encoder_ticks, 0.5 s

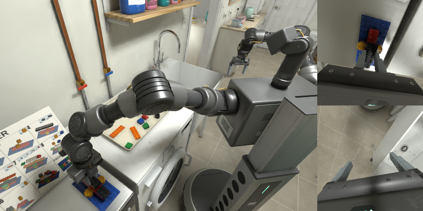R joints 120 16 -117 86 -75 30 156, 576 -173 142, 0 0 -100, 0 100 0, 110. L joints 39 135 -105 81 -37 41 -81, -101 789 82, 0 0 -100, 74 -68 0, 25. Torso joints 647. Base. Camera -460 598 733, 76 -14 -63, -15 -99 3
3413,2234,717,3022,1200,2389,3828,110,2487,3581,852,2968,1621,2513,1126,25,647,0,0,2048

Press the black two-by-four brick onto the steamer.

3413,2233,716,3021,1199,2389,3828,110,2515,3571,829,2973,1633,2487,1130,0,647,0,0,2048
